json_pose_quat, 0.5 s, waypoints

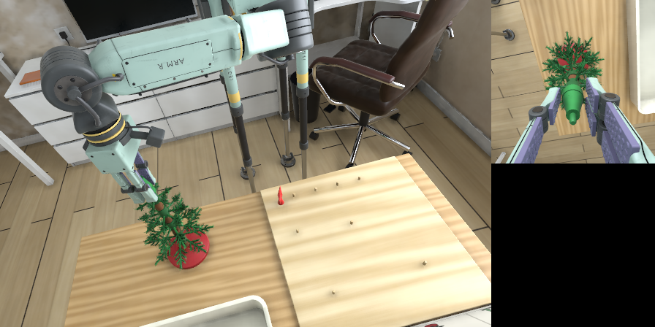R 650 -402 288, 0 0 -100, 97 -24 0, 32. Camera 1044 -230 718, -66 5 -75, 25 96 -15
{"arm": {"position": [0.650, -0.402, 0.288], "rotation": [0.002, 0.788, 0.615, 0.000], "gripper": 0.032}}

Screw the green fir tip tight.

{"arm": {"rotation": [0.002, 0.789, 0.615, -0.002], "gripper": 0.000}}
